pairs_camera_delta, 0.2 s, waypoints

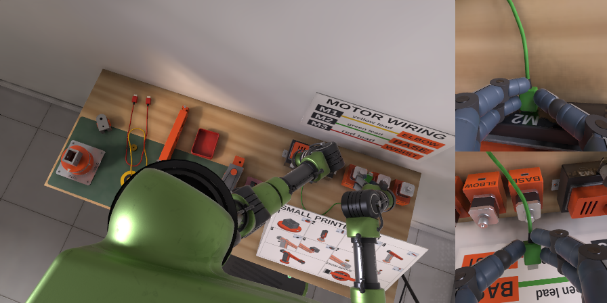R 428 94 1115, 14 -27 95, -95 -31 5, 9, tips 0 -14 145, 12 8 146, -12 15 147. L 270 84 1278, 18 42 89, -85 -38 35, 7, tips 0 11 143, 12 -10 144, -12 -16 148. Base. Camera 1285, -1 -28 -96

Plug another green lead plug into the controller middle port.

R: position x=+0 y=-1 z=+1 rotation rx=-0.1 ry=+0.0 rz=+0.0 grip=-9 thumb thumb_x=+0 thumb_y=+11 thumb_z=-4 index index_x=+0 index_y=-8 index_z=-3 middle middle_x=+0 middle_y=-10 middle_z=-4 | L: position x=+6 y=-12 z=+0 rotation rx=+0.4 ry=+0.2 rz=-0.3 grip=-7 thumb thumb_x=+0 thumb_y=-14 thumb_z=-7 index index_x=+0 index_y=+8 index_z=-3 middle middle_x=+0 middle_y=+19 middle_z=-8 | base forward=+0 left=+0 turn_left=+0.0
